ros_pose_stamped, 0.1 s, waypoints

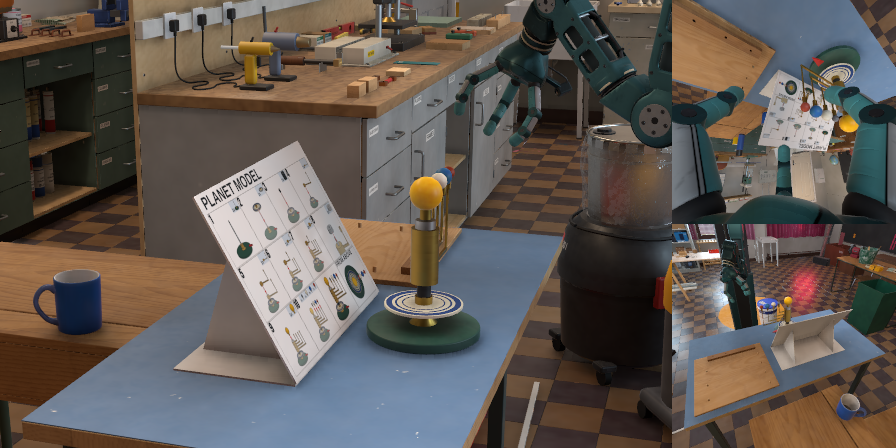R 403 -91 294, 44 28 -85, -8 96 28, 104, tips 0 -60 153, 52 30 153, -52 30 153. Base. Camera 174 1817 647, 24 -93 -27, -97 -25 0
pose: {position: {x: 0.4032, y: -0.0909, z: 0.2941}, orientation: {x: -0.009, y: 0.963, z: 0.146, w: 0.228}}
gripper: {position: 0.1036}
thumb: {thumb_x: 0.0000, thumb_y: -0.0597, thumb_z: 0.1527}
index: {index_x: 0.0522, index_y: 0.0301, index_z: 0.1525}
middle: {middle_x: -0.0523, middle_y: 0.0302, middle_z: 0.1526}
base: {forward: 0.0000, left: 0.0000, turn_left: 0.000}

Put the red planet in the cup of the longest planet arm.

finished: true
